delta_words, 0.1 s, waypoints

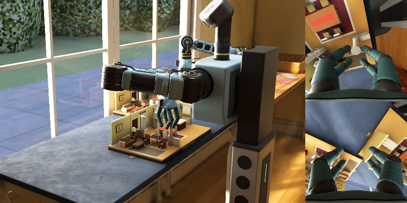R 176 471 2075, -1 100 0, -4 0 -100, 57, tips 19 -36 131, 19 37 131, -19 36 131, -19 -36 131. L 72 564 1661, 1 100 1, 63 0 -78, 23, tips 18 20 131, 19 -20 131, -19 -17 130, -19 17 130. Base. Camera 671, 0 27 96, 100 -1 0

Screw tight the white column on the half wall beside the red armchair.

R right 0 tipaway 0 close 1t500500500i500500500m500500500r500500500 L right 11 near 7 ccw 37 open 1t500500499i500500500m500499500r500503501 B500500500
